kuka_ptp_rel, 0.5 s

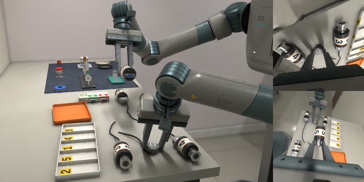R joints 56 34 -31 103 -99 96 -31, 652 -154 180, 19 57 -80, 98 -16 11, 29. L joints 66 32 -66 85 90 -80 114, 663 98 22, -6 -47 -88, 93 -35 12, 39. Torso joints 645. Camera 1010 756 421, -39 -87 -30, -91 40 1

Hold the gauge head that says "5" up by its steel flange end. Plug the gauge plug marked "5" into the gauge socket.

R: GRIP(0.5)
L: PTP_REL {A1 1.58, A2 0.16, A3 0.70, A4 0.94, A5 0.89, A6 -1.66, A7 1.38}
L: GRIP(29.1)
